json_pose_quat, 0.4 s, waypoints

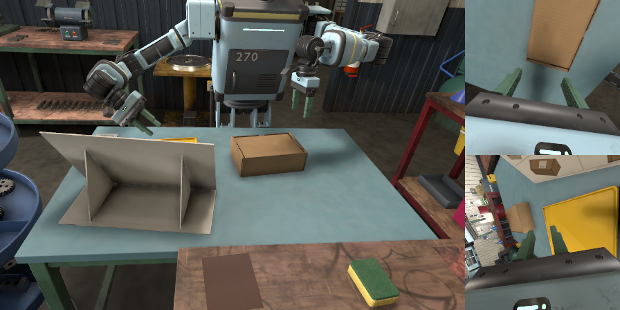R 453 -438 157, 21 74 -64, 3 -66 -75, 32. L 462 70 216, 10 1 -99, -99 -8 -10, 80. Base. Camera 1366 -362 627, -83 18 -53, 18 98 6
{"right": {"position": [0.453, -0.438, 0.157], "rotation": [0.410, -0.906, 0.028, -0.103], "gripper": 0.032}, "left": {"position": [0.462, 0.070, 0.216], "rotation": [0.038, -0.733, 0.678, -0.036], "gripper": 0.080}, "base": [0.000, 0.000, 0.000]}

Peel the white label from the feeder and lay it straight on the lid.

{"right": {"position": [0.381, -0.582, 0.151], "rotation": [0.409, -0.865, 0.270, -0.110]}, "left": {"position": [0.462, 0.070, 0.215]}}
